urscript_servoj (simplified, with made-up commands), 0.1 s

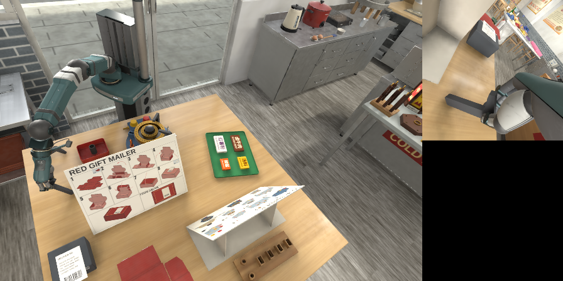R joints -22 57 43 43 -10, 774 298 83, 5 -9 -99, 87 49 0, 6, tips 16 35 124, 23 57 125, 7 56 125. Torso joints 475. Base. Camera 980 984 1007, -63 -17 -76, -41 90 13
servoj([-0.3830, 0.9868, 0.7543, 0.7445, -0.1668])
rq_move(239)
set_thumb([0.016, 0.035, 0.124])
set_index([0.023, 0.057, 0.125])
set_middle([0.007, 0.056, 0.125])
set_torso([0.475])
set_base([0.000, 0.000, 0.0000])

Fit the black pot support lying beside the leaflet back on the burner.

servoj([-0.4019, 0.9877, 0.7442, 0.7351, -0.3045])
rq_move(255)
set_thumb([0.018, 0.058, 0.114])
set_index([0.021, 0.045, 0.121])
set_middle([0.006, 0.045, 0.119])
set_base([0.000, 0.000, 0.0001])
